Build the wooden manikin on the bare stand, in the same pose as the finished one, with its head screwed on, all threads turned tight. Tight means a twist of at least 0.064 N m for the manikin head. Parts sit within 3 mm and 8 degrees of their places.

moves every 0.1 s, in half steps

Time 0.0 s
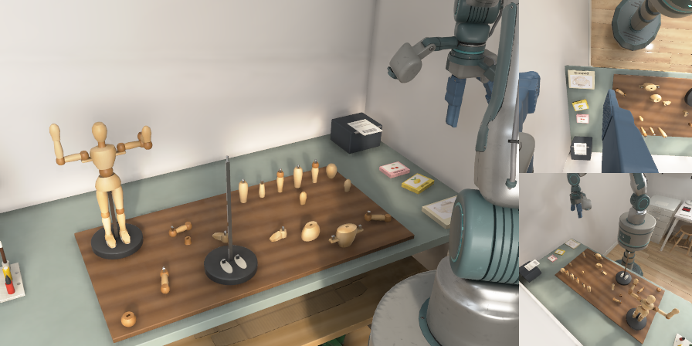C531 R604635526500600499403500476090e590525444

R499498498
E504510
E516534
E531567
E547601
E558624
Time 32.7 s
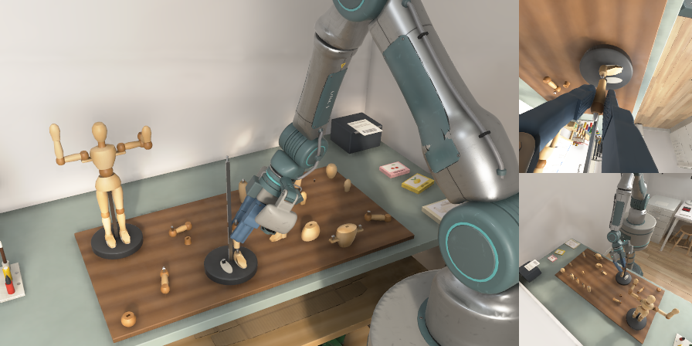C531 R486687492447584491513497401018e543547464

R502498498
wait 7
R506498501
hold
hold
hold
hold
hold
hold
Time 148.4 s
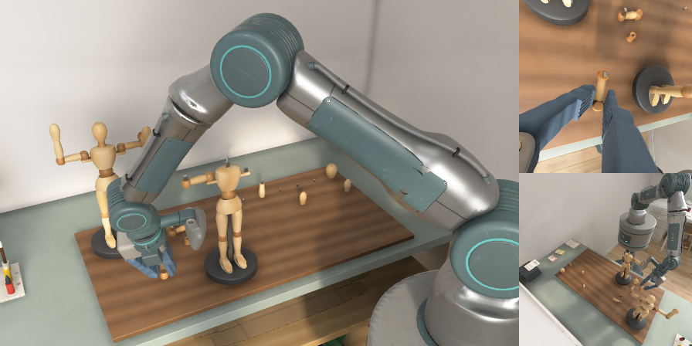C531 R452697478514590540597480510018e500565432

hold
R509482496500504500500
R518464490500510500500
R533430480502518500500
R543404473502526500500
R551382467500532500500
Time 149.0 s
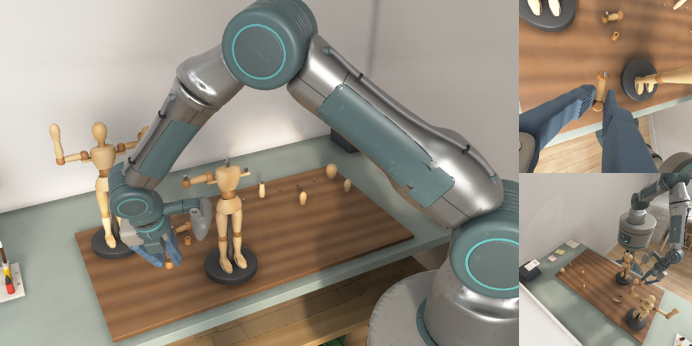C531 R457685475518590539598481499018e506556429

R557376465500536498500
R563372470500540498500
R567372476498546498500
R573376490498552498500
R578382505498558498500
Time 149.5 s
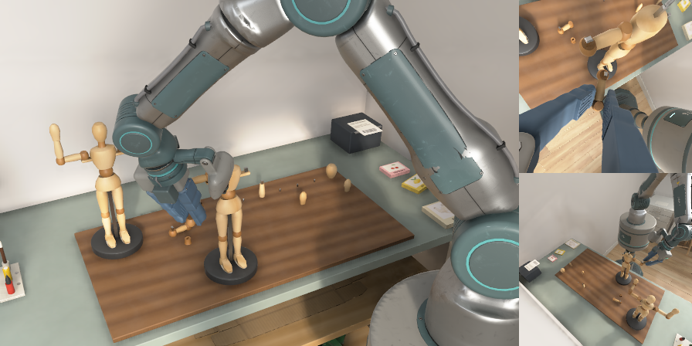C531 R473654469530590530592482464018e524537424

R584396530496566499500
R583412551496570500500
R577438570496570500500
R565460579497564500500
R548488581500554497500
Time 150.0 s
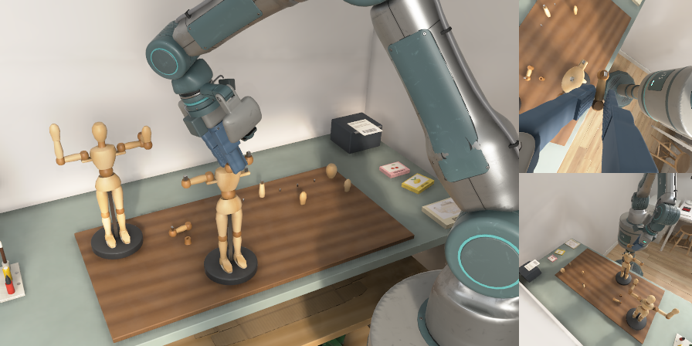C531 R492635482540592506557480420018e536532433

R532510579503542497500
R520524564504528498500
R514528546503520499500
R510524524503510499500
R505520507
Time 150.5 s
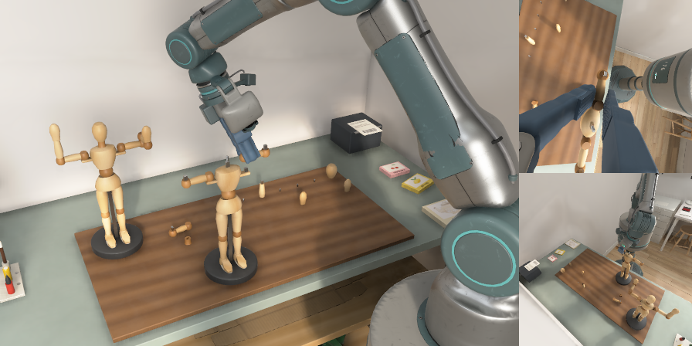C531 R496640497542591496535480408018e534539444

R503510499
hold
hold
hold
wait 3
R505502498503504499500
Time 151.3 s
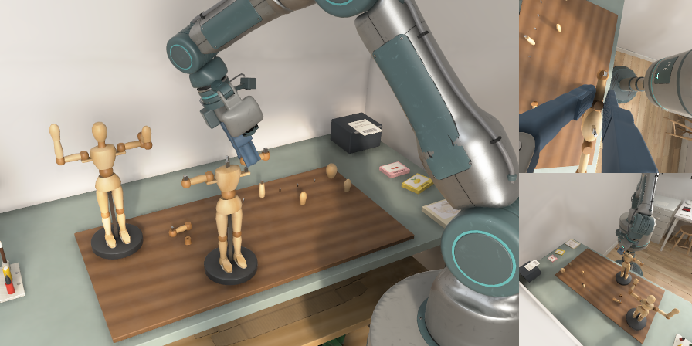C531 R496642497542591497535481408018e533539445

R508506497504508500500
R506506496
R505504498
R503504499
R503504499
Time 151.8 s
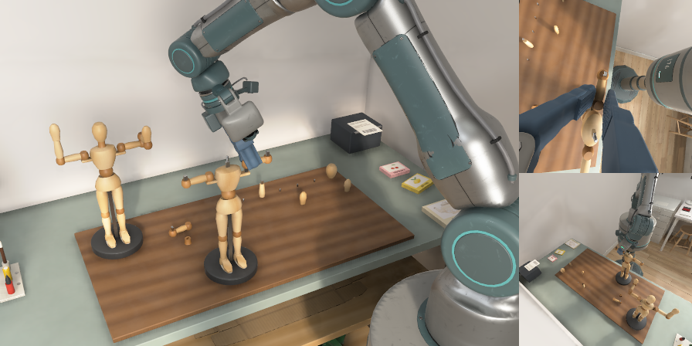C531 R497644497542591497532482407018e533539445

hold
hold
hold
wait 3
R503502497501502498500
R503508497503502497500
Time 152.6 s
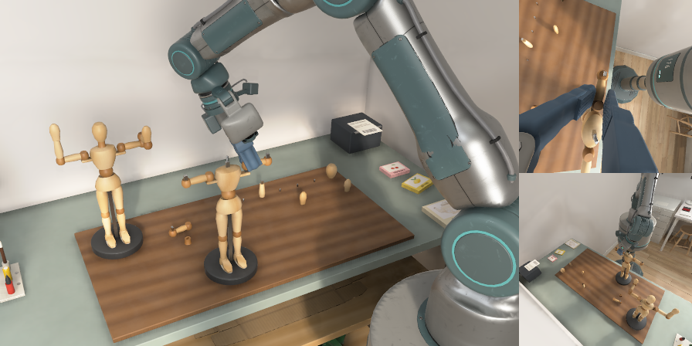C531 R497645497543590497531483407018e533540445

R503508497
R503504499
hold
R503500499
hold
hold
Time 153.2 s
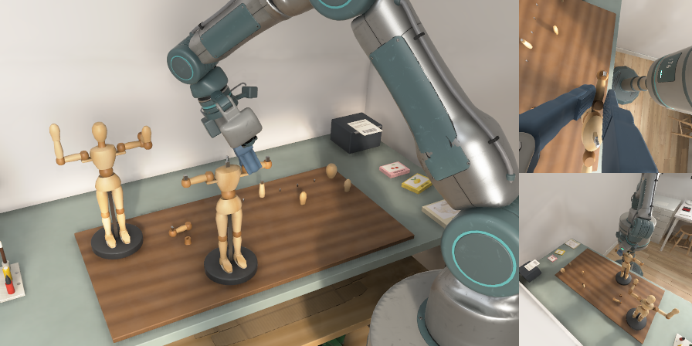C531 R497646497543590498531483406018e532540445

R503498497500500500510
R503498497500500500508
hold
hold
R503496499
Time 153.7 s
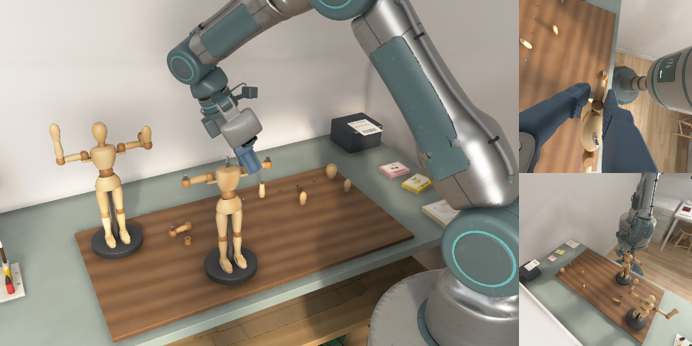C531 R497646497543590498531483406026e532540445

hold
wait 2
R503498499
hold
hold
R503486497
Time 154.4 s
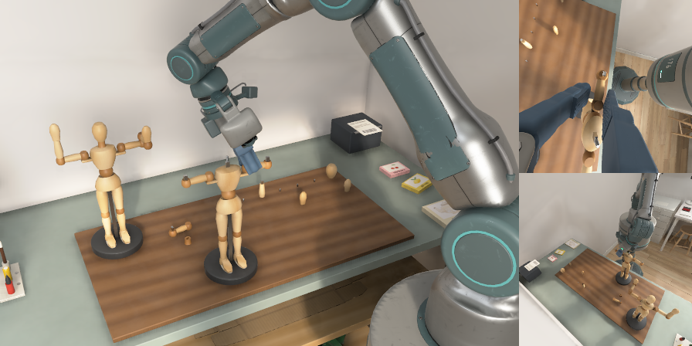C531 R497646497543590498531483406026e532540445

R504472495
R501458498500502500500
R496456505499506502500
R485470520499516502500
R475488535497526501495
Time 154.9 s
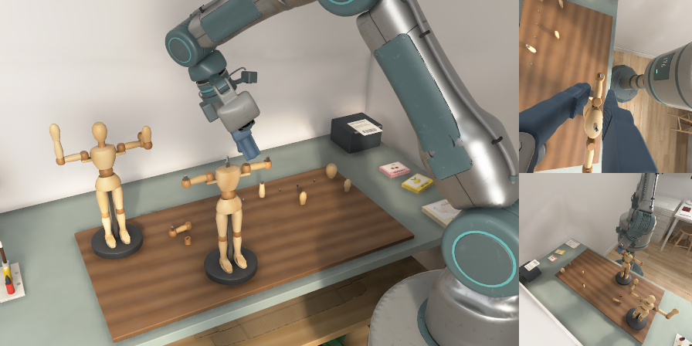C531 R496638498542590496527483405026e533539445

R460506549497538501500
R449520555499544504500
R440544551498546510500
R435568542499546516500
R434590529500540522500
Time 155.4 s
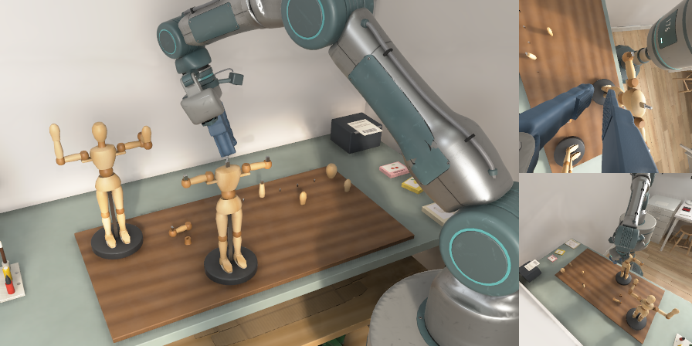C531 R482647511533592480491481402021e525557461

R434604518502534524500
R437612510504530526500
R438616508505528528500
R442612504507524527500
R448606504508522525500
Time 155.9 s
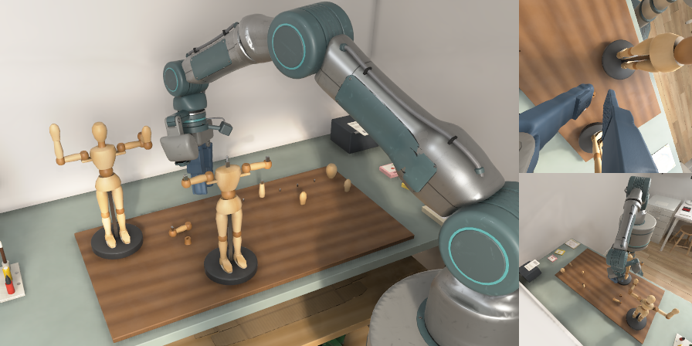C531 R465675514508597476470479407021e520571468

R453594502508518523500
R463584501508516519500
R473568496506510513500
R485554493503506507500
R493536492
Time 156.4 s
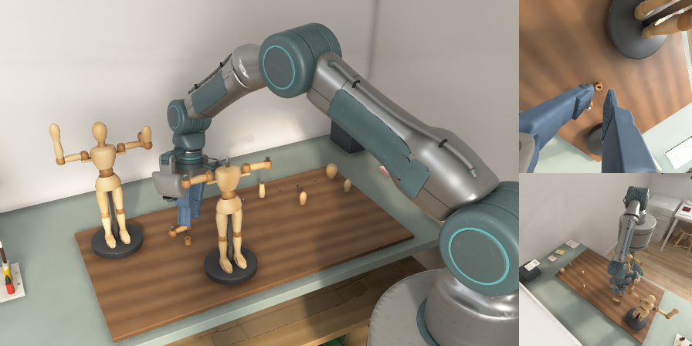C531 R456695515493598480462479410021e517580471

R500522494
R502508495
hold
hold
R502496499
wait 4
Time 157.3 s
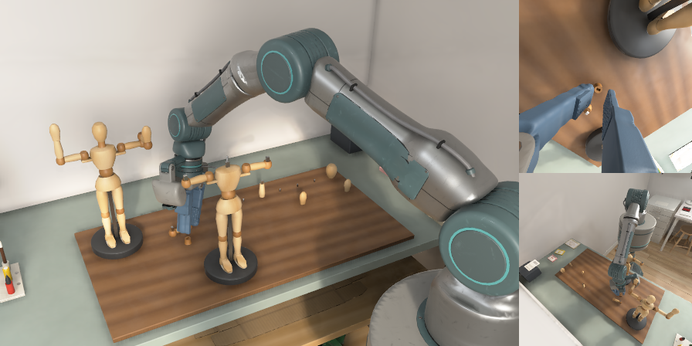C531 R456699514492598480462479410021e516581471

R504512499
R504526500
R503538497502502499500
R502538495
R501530493
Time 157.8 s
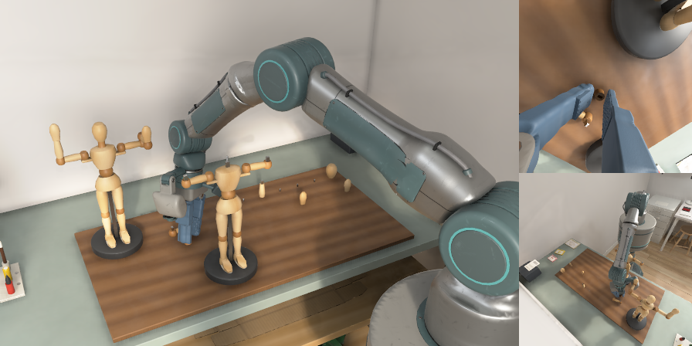C531 R456707514493598481461480410021e515586472

R503520497
hold
hold
R502498499501500502490
hold
hold
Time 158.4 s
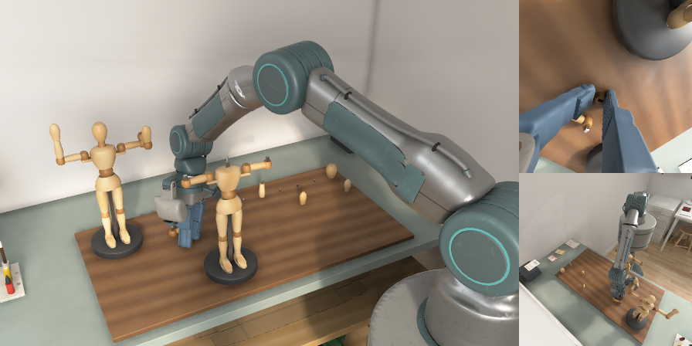C531 R456708514492598481462480410015e514587472

hold
hold
R501486497500500500496
R501472497
R502458499
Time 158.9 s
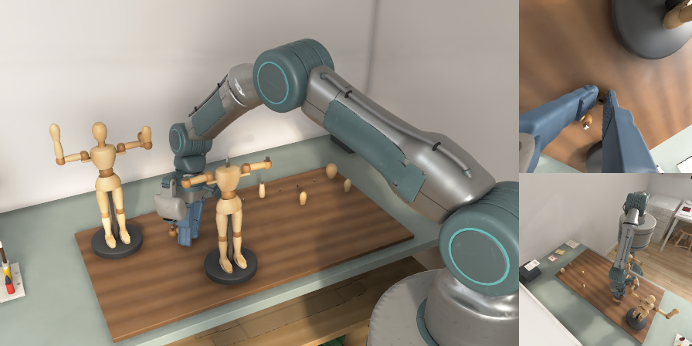C531 R455706514492598482462480410014e515586472

R504452498
R504460498
R504472498
hold
hold
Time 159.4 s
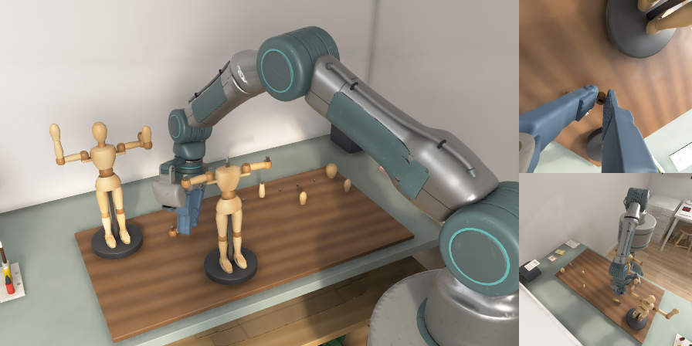C531 R456698514492598481462480410014e516580470

hold
R501496497
hold
hold
hold
R502496499
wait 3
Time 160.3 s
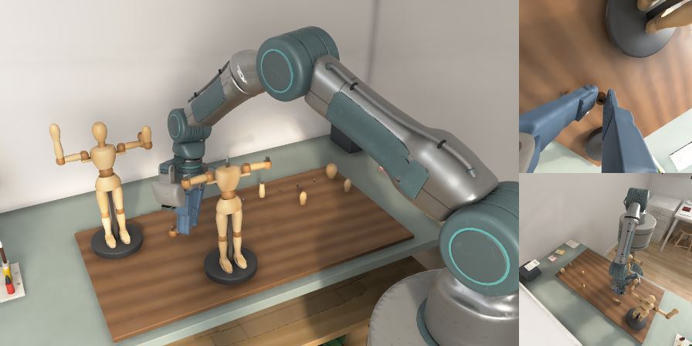C531 R456698514492598481462480410014e516581470

R504480500500502500500
R509460501500506500500
R517426504500510500500
R524400505500516500500
R529374502501520497500
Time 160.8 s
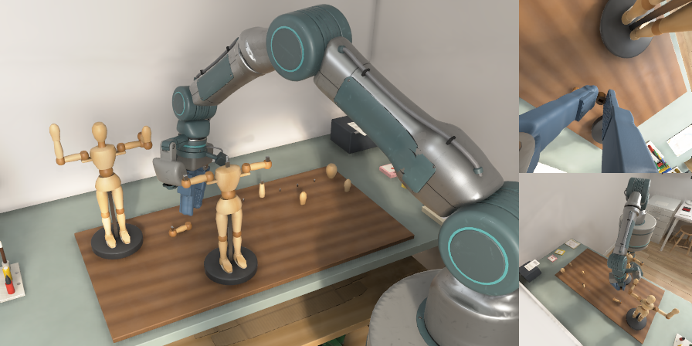C531 R459683515490598483454480414014e520571468

R534366496501520497500
R539366483501520497500
R544370472498520497500
R547376455498520497500
R550384446498518497500
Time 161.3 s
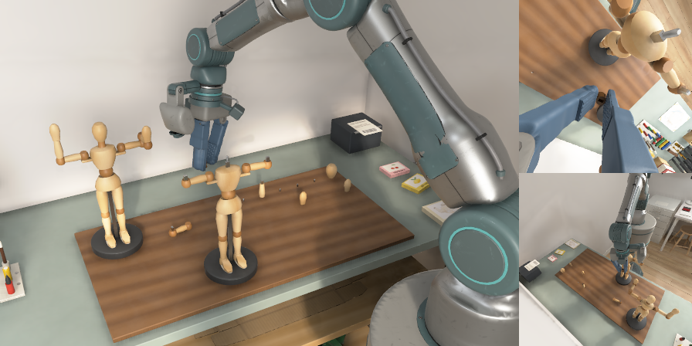C531 R469651508489598485438482423014e533548457

R550396437499518496500
R547408437499516496500
R541426443500516497500
R536446453500514500500
R529474464503516500500
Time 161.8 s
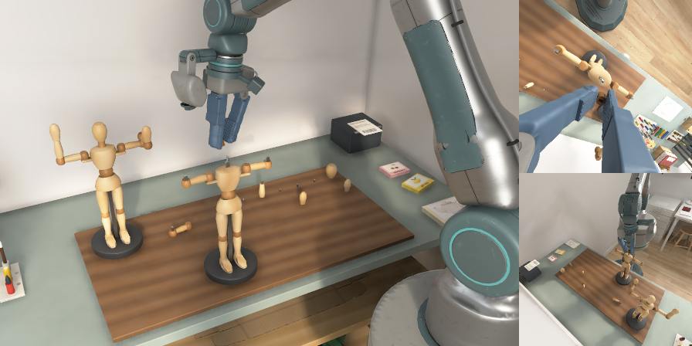C531 R479632495488599487428483433014e546531441

R522498471504514501500
R513512482504510501500
R507514492
R504510498
hold
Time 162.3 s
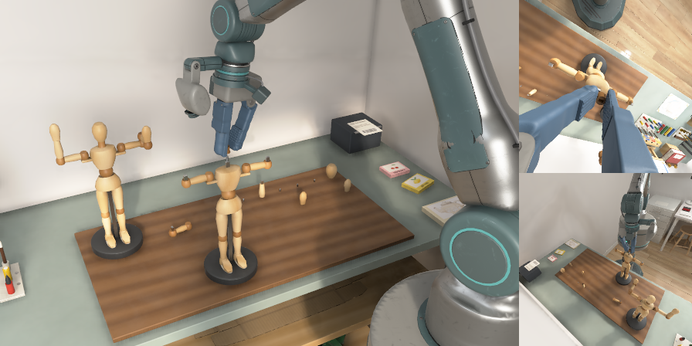C531 R481635492488599490424484437014e549528438

hold
hold
hold
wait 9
R505504497
R507510498501502498500
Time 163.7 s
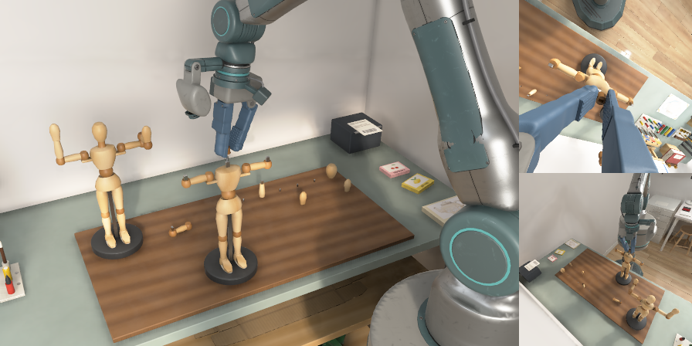C531 R482636492487599491424484437014e549528438

R507510498
R504506498
R503504497
R503504497
hold
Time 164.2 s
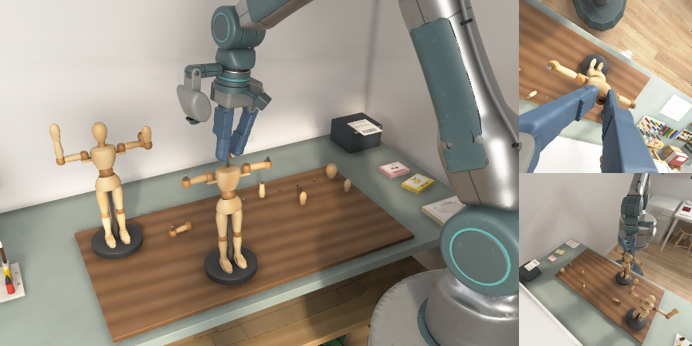C531 R482638492488599491423485437014e548529438

hold
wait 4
R504502498
R504508498501500498500
R503512497
R503512497
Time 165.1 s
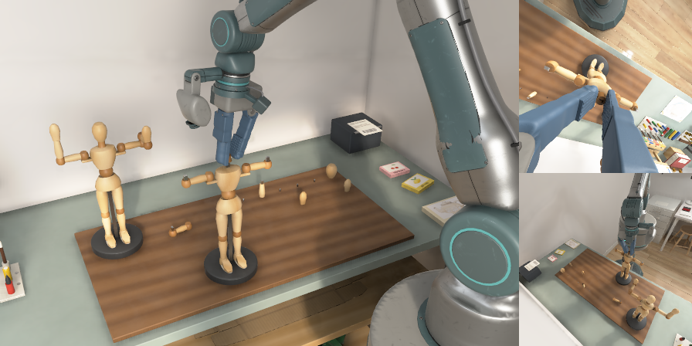C531 R482640492489599492423486437014e548529438

R503512497
R504514498
R504512498
R504510498
hold
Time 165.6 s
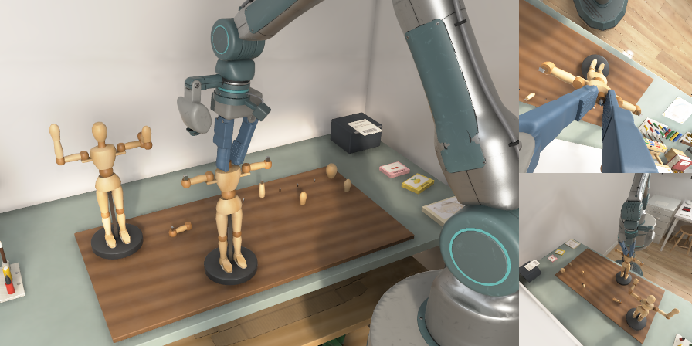C531 R482643492489599492423486437014e547530439

hold
hold
hold
hold
R503500497500500500510
R503500497500500500508
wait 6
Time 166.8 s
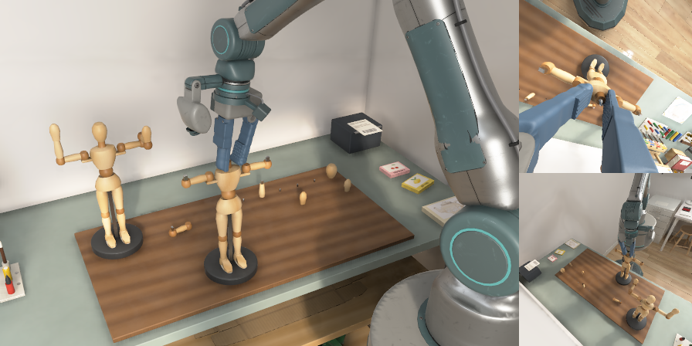C531 R482643492489599492423486437022e547530439

R503486497
R501472496
R497452500498504499500
R498446506497508497500
R506460521497512497500
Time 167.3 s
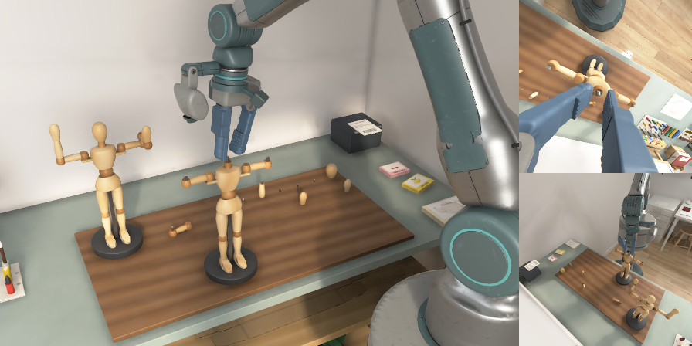C531 R481635492490599491422486440022e548529438

R517484536498516499518
R534510565500520497500
R550526589501522496500
R563540605502522497500
R568546610504522498500
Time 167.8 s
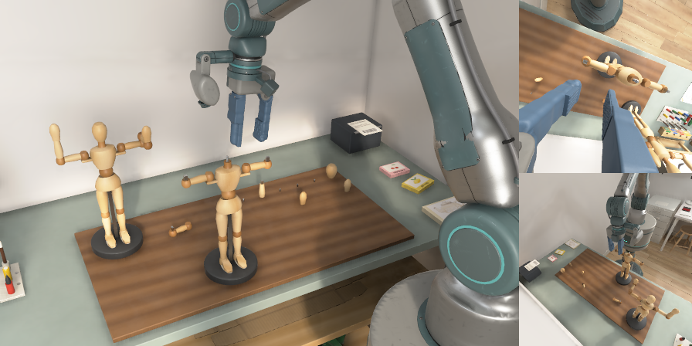C531 R490638510491599492412488454040e548533448

R570548610504522497500
R571548610504522495500
R572550610504520495500
R571552610506518496500
R570556608506516496500
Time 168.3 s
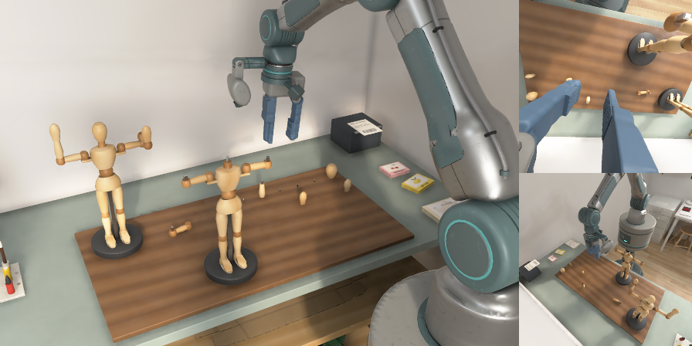C531 R507652538493600495405492470040e551544466

R572560605506514495500
R571562601503512497500
R571566601503510497500
R571568599505508495500
R571572595505506495500
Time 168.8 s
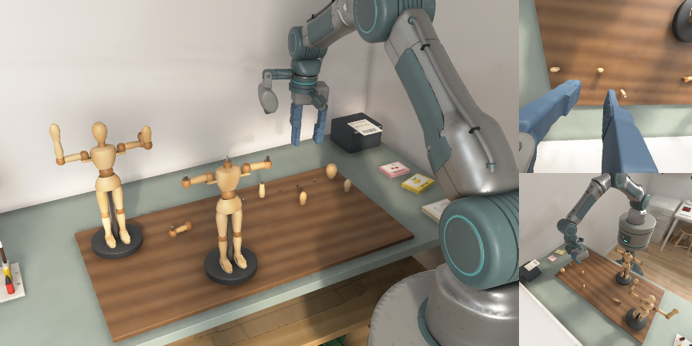C531 R525668565496600498402496480040e555563485

R571572592505504495500
R570572591503504496500
R564568583503502496500
R555562571503502496500
R536556549
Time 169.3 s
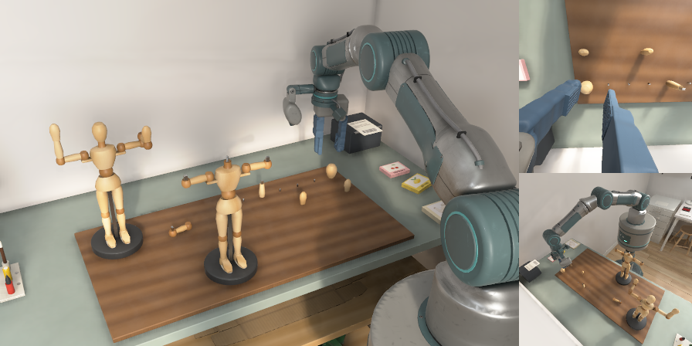C531 R541686587499600498401499483040e562592499

R523552530504500499500
R508540511
R504524501
R501510496
hold
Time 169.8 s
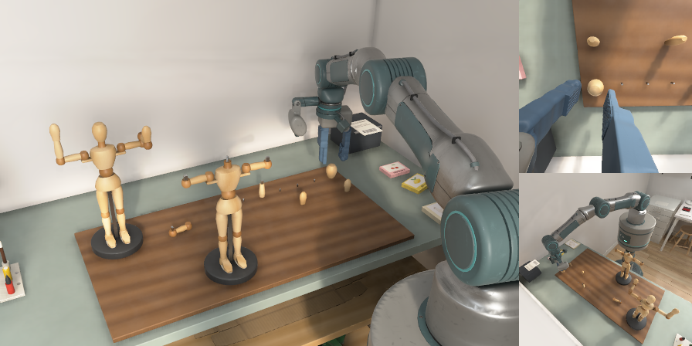C531 R544695591500600500401500483040e563603502

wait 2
R499496496
hold
R499496496
R497496493
hold
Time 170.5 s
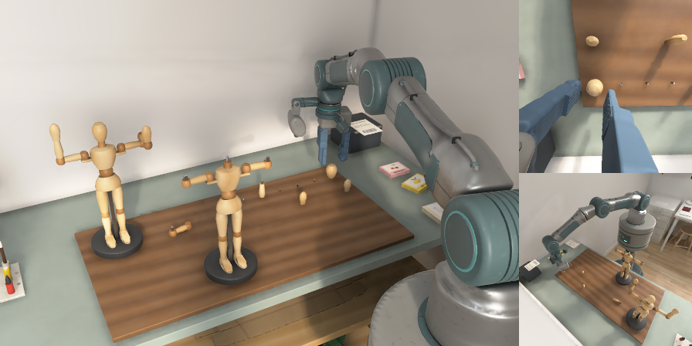C531 R544695591500600500401500483040e563603502

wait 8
R503498496
hold
hold
hold
hold
hold
hold
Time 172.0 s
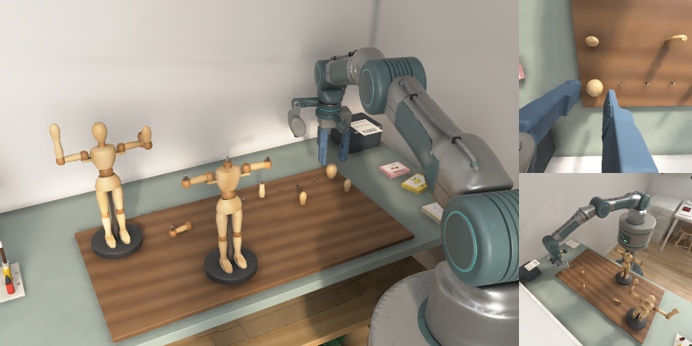C531 R544695591500600500401500483040e563603502

R505510495
R507524495
R509538493498502498500
R505540497
R503532496500500500500
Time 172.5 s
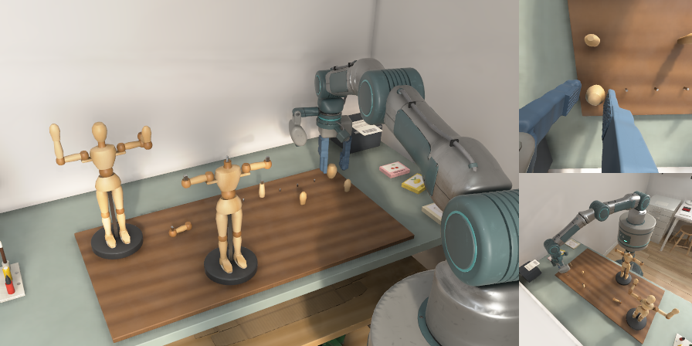C531 R545703591501600499401501484040e563609502

R503520496
hold
hold
hold
R501498494500500500486
hold
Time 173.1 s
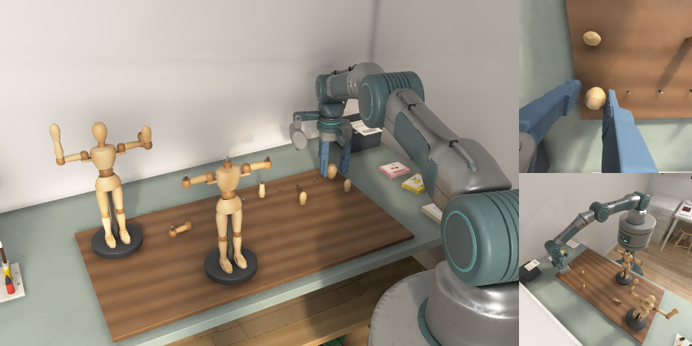C531 R546705591500600499401500484040e563611503

hold
hold
R501490496
R501478496500500500496
R501462496
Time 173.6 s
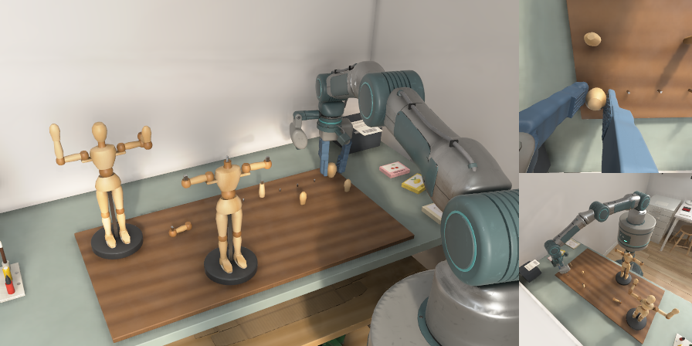C531 R546704591500600499401500484029e563609503

R501452496
R501454496
R501468494
R501480496
hold
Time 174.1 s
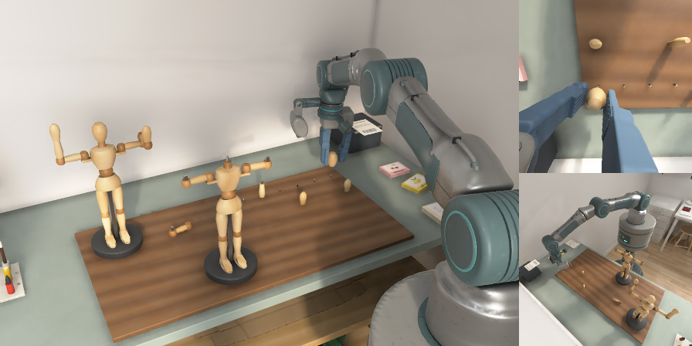C531 R546695591500600499401500484029e563603502

hold
hold
hold
R494490487502492500500
R488484476502482500500
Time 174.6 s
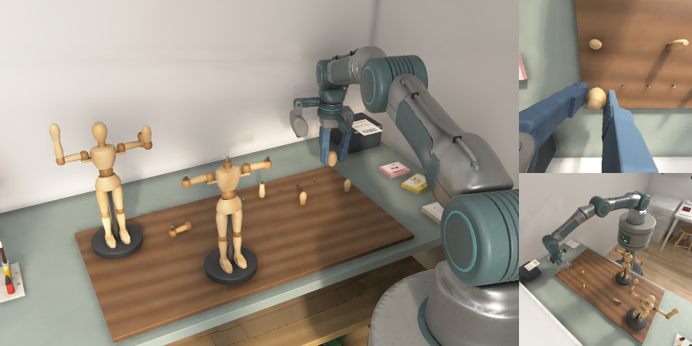C531 R545695590500600500402500480029e563602502

R477468457502466500500
R468458442500450500500
R457446427500436500500
R451442418498428499500
R451438416498424499500
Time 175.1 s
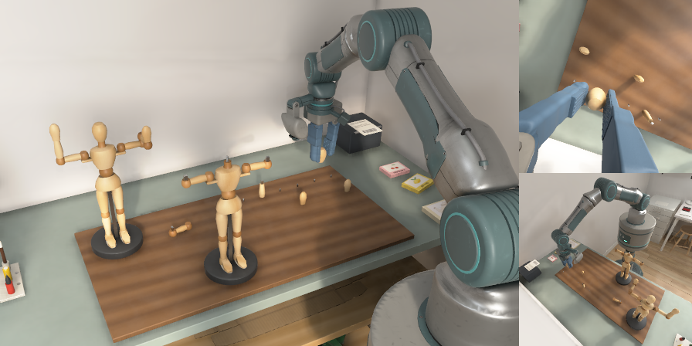C531 R535684574500600500424500435029e559578493

R450438416498424499500
R450440417499424501500
R450440417498426501500
R452440417498426501500
R450440417499424498500
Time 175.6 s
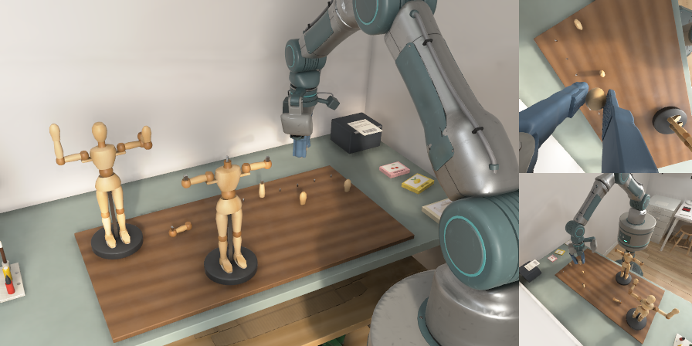C531 R523669553499600500481500402029e554557479

R450440416498424499500
R451440416498424500500
R451440418498424500500
R451440416498424500500
R451440417498424499500
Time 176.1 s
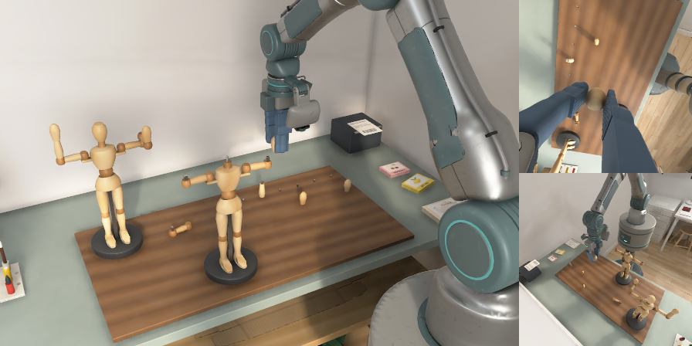C531 R510655532501600500547499412029e550542463

R451440417497424501500
R452440417497424501500
R452440417498424499500
R453442418500426500500
R454442420498426501500
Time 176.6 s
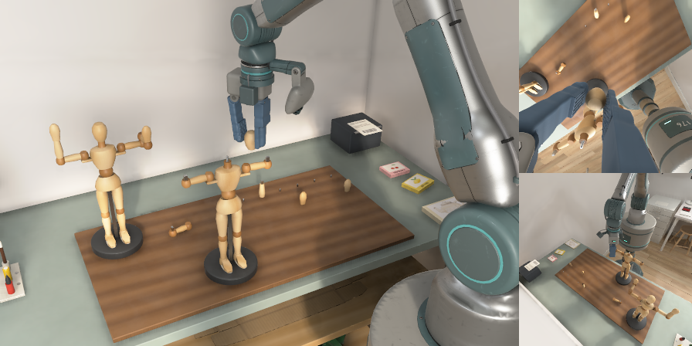C531 R497640511501600500592499460029e549533447

R458446425498432501500
R462450431498438501500
R468458442498448500500
R474466451498456500500
R481480465500468500500
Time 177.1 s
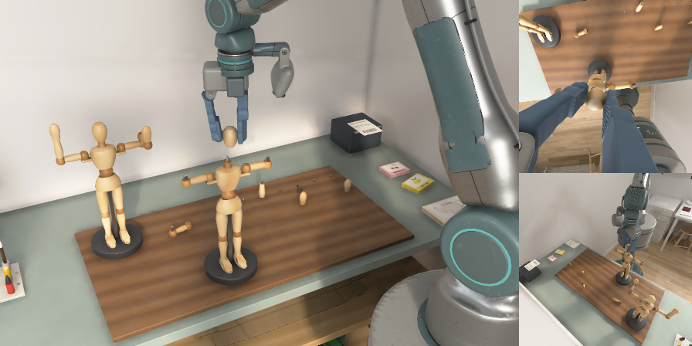C531 R488630496502600499600498508029e549528436

R487494473500476500500
R496506484
R499512492500494500500
R502510498
hold
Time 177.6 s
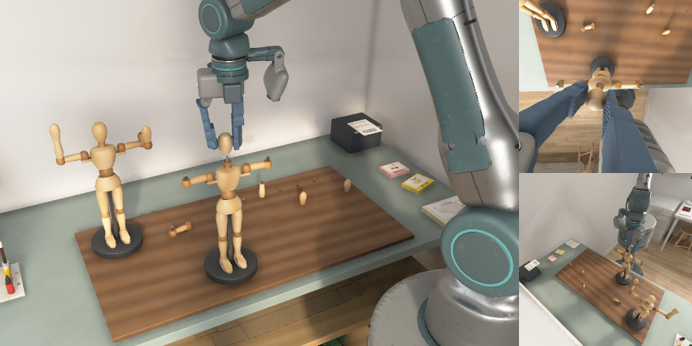C531 R487632494502600500599498516029e548528435

hold
hold
hold
hold
R504498501
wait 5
R504496499
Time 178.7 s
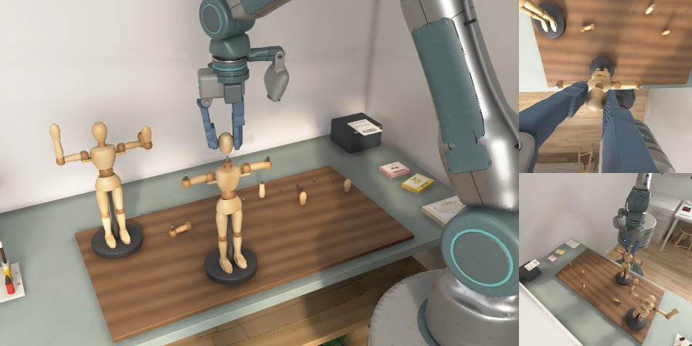C531 R487632494502600500599498516029e548528435

hold
hold
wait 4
R502502498
R505508497
R505510497
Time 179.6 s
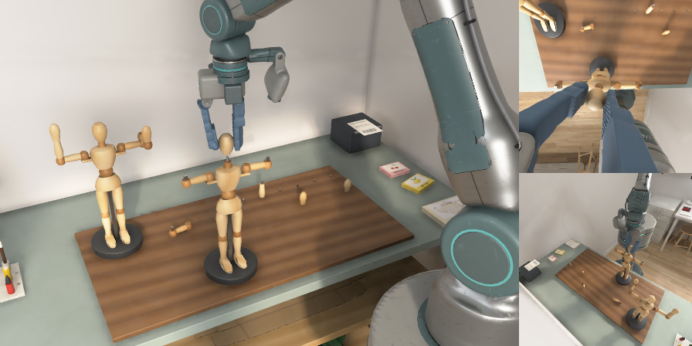C531 R487633494502600500599498516029e548528436

R504506499
R504504499
R502504498
hold
hold
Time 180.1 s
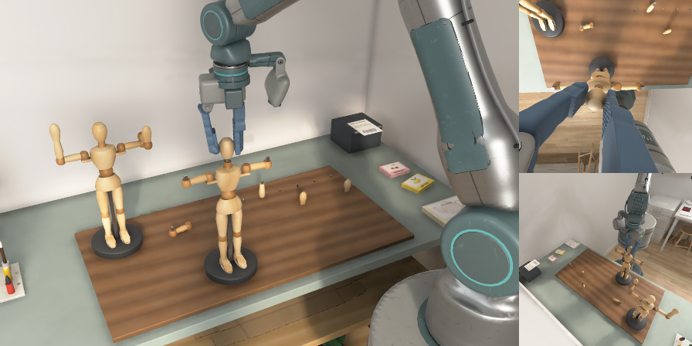C531 R487635494502600500599498516029e548528436

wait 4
R504500499500500500504
R504504499
R504506499
R503504496500504500500
R503500494502528500500
